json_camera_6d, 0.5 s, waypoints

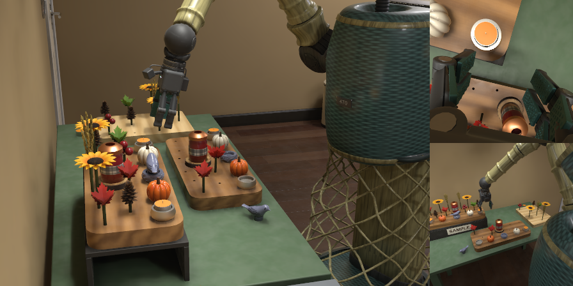R -153 -71 1667, -25 92 29, -22 -35 91, 77. Camera 746, 0 -94 -35
{"arm": {"position": [-0.153, -0.071, 1.667], "rotation": [-0.944, -0.165, -0.286, -0.215, -0.349, 0.912], "gripper": 0.077}}

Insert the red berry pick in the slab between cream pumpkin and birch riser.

{"arm": {"position": [-0.260, -0.128, 1.817], "rotation": [-0.904, -0.113, -0.412, -0.357, -0.332, 0.873], "gripper": 0.068}}
